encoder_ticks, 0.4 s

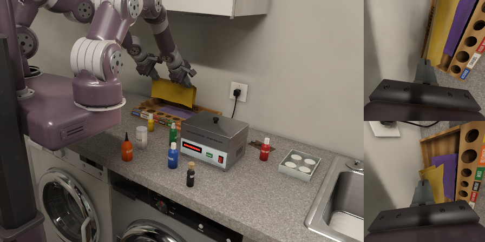R joints -15 39 36 64 -97 10 17, 663 -66 194, 68 1 -73, -73 -1 -68, 2. L joints -10 23 73 32 -40 11 137, 656 114 194, 68 1 -74, -74 -1 -68, 2. Torso joints 898. Base. Camera -429 -779 579, 76 51 -40, 57 -82 5
1874,2489,2461,2779,946,2163,2246,2,1936,2313,2884,2415,1593,2177,3611,2,898,0,0,2048

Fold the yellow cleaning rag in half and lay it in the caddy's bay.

1893,2612,2393,2689,958,2164,2218,0,1938,2475,2796,2304,1584,2176,3611,0,898,0,0,2048
